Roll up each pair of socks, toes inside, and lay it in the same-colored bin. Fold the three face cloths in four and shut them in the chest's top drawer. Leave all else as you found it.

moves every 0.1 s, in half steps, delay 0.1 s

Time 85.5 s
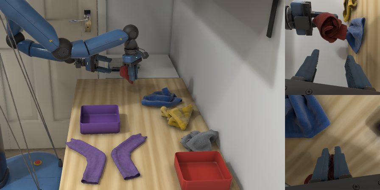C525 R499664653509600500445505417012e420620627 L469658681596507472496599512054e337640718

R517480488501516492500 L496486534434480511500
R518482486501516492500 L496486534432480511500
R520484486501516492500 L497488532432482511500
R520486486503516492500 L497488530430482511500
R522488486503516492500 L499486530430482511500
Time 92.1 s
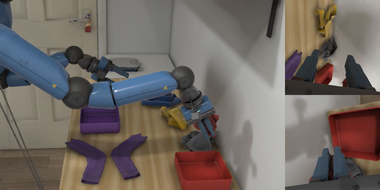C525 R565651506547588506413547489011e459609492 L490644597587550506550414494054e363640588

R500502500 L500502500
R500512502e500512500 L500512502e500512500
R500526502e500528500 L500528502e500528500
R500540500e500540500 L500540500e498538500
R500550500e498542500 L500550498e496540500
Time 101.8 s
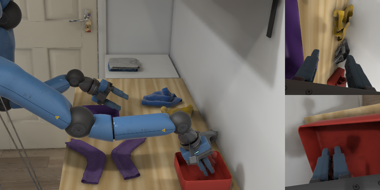C525 R570689505552585506415552490011e460632491 L490669597587550506550414494054e363665588

R518518502501500490500
R516514502501500492500
R512508501501500494500
R508504501501500494500
hold
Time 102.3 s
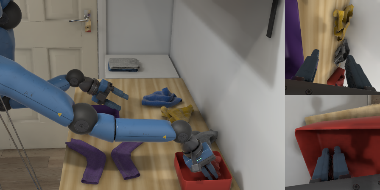C525 R574693506558582506419558490011e462630492 L490669597587550506550414494054e363665588

hold
hold
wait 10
R502498500500500500492
R504496500500500500510
R506494501500500500504
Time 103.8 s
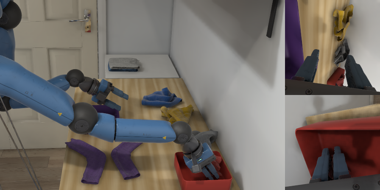C525 R575693506559581507420559490011e463629492 L490669597587550506550414494054e363665588

R506494501500500500514
R506494501
R506496501500500500514
hold
R502496500500500500521
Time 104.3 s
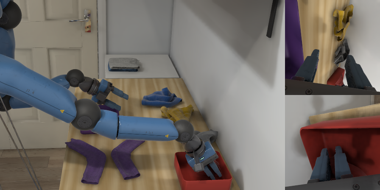C525 R576692506559581507420559490018e464627492 L490669597587550506550414494054e363665588

R501498494
R502498486
R503498478
R501496476
R496484483
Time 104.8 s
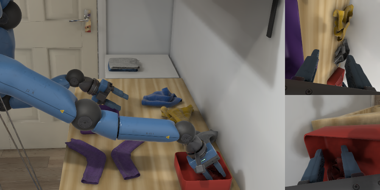C525 R577692503559581506420559490036e465626491 L490669597587550506550414494054e363665588

R485470490500500500504
R473448493
R459434493500500500507
R448438494500500504500
R442448495499500508512
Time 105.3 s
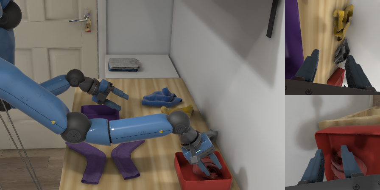C525 R568678500558581506419558490043e455639488 L490669597587550506550414494054e363665588

R434454498499500510500
R426460499499500512500
R432470500499500510500
R448480500499500508500
R472492501
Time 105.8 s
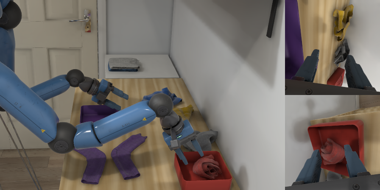C525 R550668499551586506415551490048e446647488 L490669597587550506550414494054e363665588

R494498501500500502503
hold
hold
hold
hold
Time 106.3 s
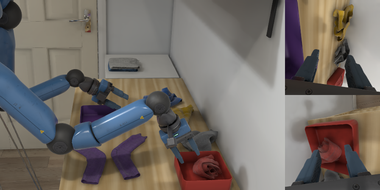C525 R549668499550586505414550490051e446647488 L490669597587550506550414494054e363665588

hold
hold
R500494500 L500496500
R498482500e500482500 L500482500e500482500
R498466500e498464500 L500464500e500464500
R500454500e500456500 L498454500e500456500
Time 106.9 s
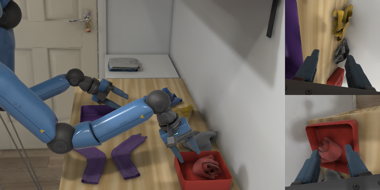C525 R549666499550586505414550490051e446645488 L490667597587550506550414494054e363664588

R498454500e502458500 L498456500e500460500
R500460500e500460500 L500462500e500460500
R500476500e498470500 L500474500e498468500
hold
R500500500 L500500500
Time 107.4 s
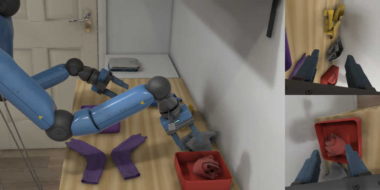C525 R549655499550586505414550490051e446634488 L490656597587550506550414494054e363653588

hold
hold
hold
B498499500
B490494499
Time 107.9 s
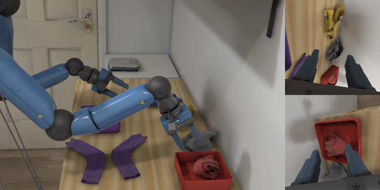C525 R549656499550586505414550490051e446634488 L490657597587550506550414494054e363653588

B478487498
B469481498
B467479498
B472482498
B483490498
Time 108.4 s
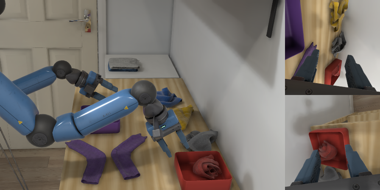C525 R536655488550586505414551490051e435634479 L477656585587549505550413494054e353653580

hold
hold
hold
hold
hold
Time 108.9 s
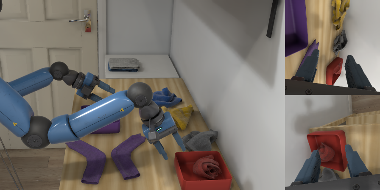C525 R535656487550587505414550490051e431634476 L477657585586550505550414494054e349653577

hold
hold
hold
hold
hold
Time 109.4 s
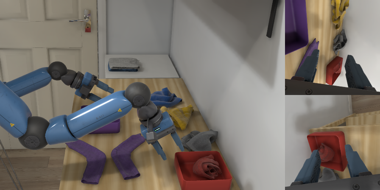C525 R534655486550586505414550490051e430634476 L475657584587550505550414494054e349653577

R491502505500502502500 L511502495499500506500
R482506514499502506500 L523508488498500514500
R475516523501502510500 L538518484499500524500
R473524529500504514500 L548524483499502530497
R472526531498506516500 L550528481497502532500
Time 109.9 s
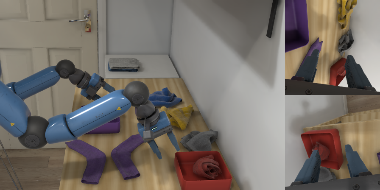C525 R530658490545589504411545492051e430635477 L482660581579561505561421494054e359654577

R472528531498506516497 L546528481497500532500
R471530531500504514497 L542528482499500532500
R469530529500504514500 L540530482499502532500
R471532527500506514497 L540532482497502532500
R473534527500504514500 L538534484497500532500
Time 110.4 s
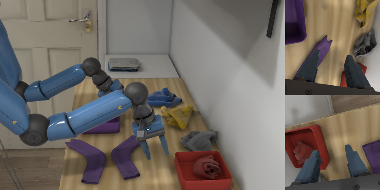C525 R521667499531595502405531497048e428635482 L496669576555584502584446495051e390650577

R475536527498504516500 L536536486499500532497
R475538527498504516500 L534536486499502532500
R475538525500504514500 L532536485497502532500
R475540523500506514500 L530536487497502530500
R475540523500506514500 L528536487499502528496
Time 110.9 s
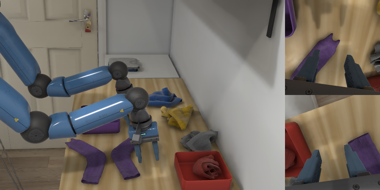C525 R514678506517599500401517501048e428635485 L505680572527596499596473495048e412640575

R477542524500506516500 L526538487501502528500
R478548522500506516500 L523542488501502526500
R480548522500504516500 L523544492501502524500
R484540516501504512500 L517538494502502518500
R489528511501502508500 L509526495501502512500
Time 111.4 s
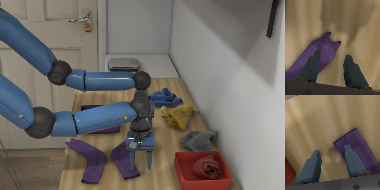C525 R509691512503600499400503506048e431632488 L512691569503600500600497493047e431623574

R491516505500502504500 L500514498499502506500
hold
R500498500500500500500 L498500500500500500500
L500500500
hold
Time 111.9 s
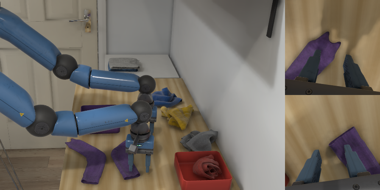C525 R508693513501600499400501507048e431631489 L512693569500600500600500492047e434620573

hold
hold
R498498500
hold
L498498500
hold
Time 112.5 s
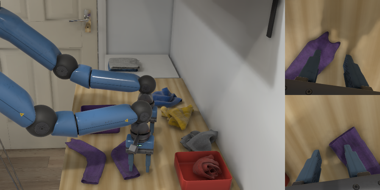C525 R508693513501600499400501507048e431631489 L512693569500600500600500492047e434620573

L498500500
hold
hold
R498504500 L500502500
R496508500 L500508500
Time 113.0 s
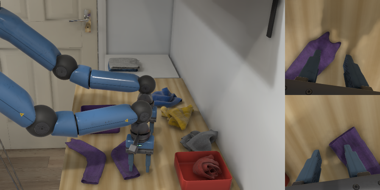C525 R508693513501600499400501507048e431631489 L512693569500600500600500492047e433620573

R492512501 L500512500
R492512501 L500512500
R496512500 L500510500
R498510500 L500510500
R498508500 L500508500
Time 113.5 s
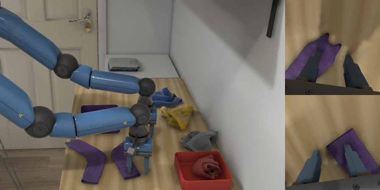C525 R506696513501600499400501507048e430632489 L512696569500600500600500492047e434619573

R498508500 L500506500
R500506500 L500504500
hold
L500504500
hold
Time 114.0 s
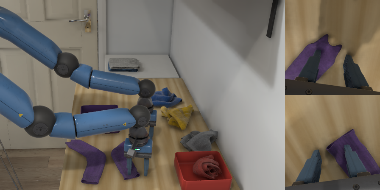C525 R506697513501600499400501507048e430632489 L512697569500600500600500492047e435618573

hold
R498504500500500500493 L500504500500500500492
hold
R500504500
hold
hold
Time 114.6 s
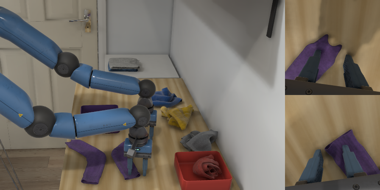C525 R506697513500600499400500507041e430632489 L512697569500600500600500492039e435618573

L500502500
R500504500500500500493 L498502500500500500493
R498504500 L496504500
R496504500500500498493 L496504500500500500492
R494504501 L494502499
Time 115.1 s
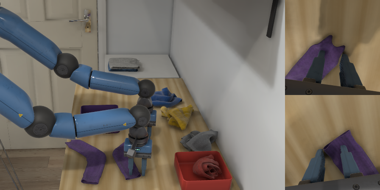C525 R506697513500600499400500507028e430632489 L512697569500600500600500492026e435619573

R494504501500500500492 L496502500500500498494
R494504499 L496504502
R494504499500500500493 L494504501500500500493
R494504499 L494504501
R494504501500500500496 L494504499500500500496
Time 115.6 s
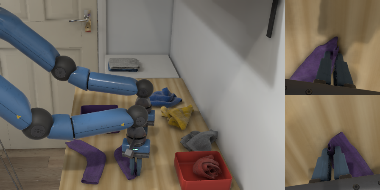C525 R504697513501600500400501507012e429634488 L510697569500600500600500492012e432622573

R492504501 L494504501
R492504501500500500495 L494504501500500500495
L494504501
R494504499 L494504499
R492504499 L494504501
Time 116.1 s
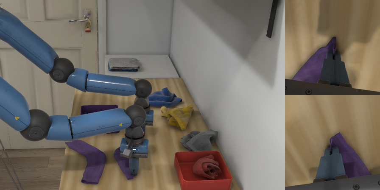C525 R503697513501600500400501507003e427635488 L509697569501600500600499492003e430624573

L494504501
hold
hold
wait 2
R494486501498500498500 L498484500500500498500
R490464503499498494500 L494464501501498494500
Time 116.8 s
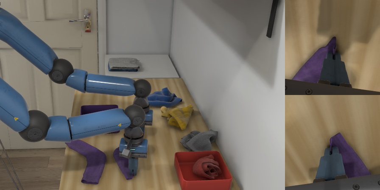C525 R502697513501600500400501507003e425636488 L508697569501600500600499492003e428626574

R486442502499496488500 L490442503499498488500
R482430500500496484500 L482430502498496484500
R482432500500494482500 L474432501500494482500
R484442500500492480500 L468440501500492480500
R486450500500486478500 L462448500501486476500
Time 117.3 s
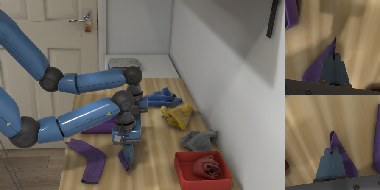C525 R499682514514599500401514503003e418641486 L504682569513599500599487496003e418635574

R488454501501482474500 L452454501501482474500
R488460501501482472500 L442462500501480474500
R486468500501480472500 L434468497503480472500
R484480500503478474500 L430480494505480472500
R484494502505478476500 L430494494505478474500
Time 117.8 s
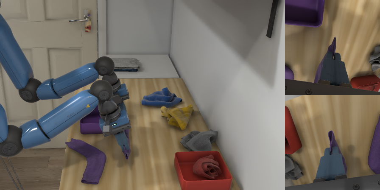C525 R494670514539592506409540486003e402649482 L488670569539592506591461512003e390649574

R485504504507476477500 L428504492505476476500
R485510506507476477500 L427510490506474479500
R483514508506476479500 L435514491506476479500
R481518506506478479500 L447518492506478479500
R484524500508486479500 L464526494506486481500
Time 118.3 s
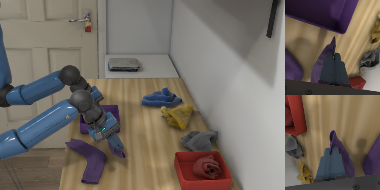C525 R490672515555581521425559470003e386653475 L469671567555581522575441529003e364654577

R488532497508496481500 L481532494506496481500
R488538495508500483500 L488538495508500483500
R487540493508500485500 L488540495508500485500
R483532490505500487500 L485532492505500487500
R477526489503500490500 L479526492503500490500
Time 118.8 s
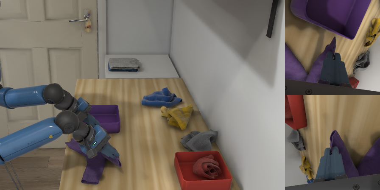C525 R486681514566569529437572472003e372654469 L464681565566569529563428527003e353653582

R471524489503500494500 L473522489503500494500
R469520487502500496500 L469520487502500496500
R469518487502500496500 L467518486500500496500
R469516487500500496500 L469518487500500496500
R469516485500500496500 L469518487
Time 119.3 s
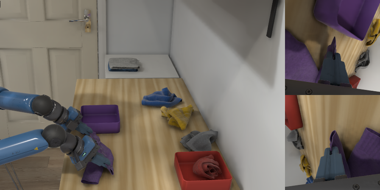C525 R478687511570565530441576474003e361653465 L456687562570565530559424526003e347652588

R467516484 L467516486
R467516486 L467516486
R469516487 L469514487
R475512487 L473512489
R481508492 L481508492
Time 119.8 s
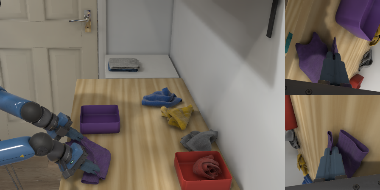C525 R469692507571564531442577474003e352651462 L447691558570564531559423526003e345651593

R490504497
hold
L500500500
R500498500
R498498500 L498500500
R492502495 L492502495
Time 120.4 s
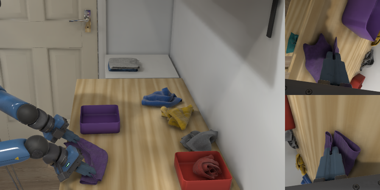C525 R468692506571564531442577474003e350650462 L445692557570564531559424526003e345651594

R487504493 L487504493
R483504490 L483504490
R483502490 L483502490
R489502493 L490502495
hold
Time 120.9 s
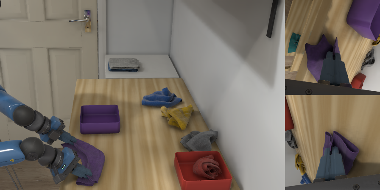C525 R464693504571564531442577474003e346649461 L442693555570564531559424526003e346650596

hold
hold
hold
hold
R500500498
hold
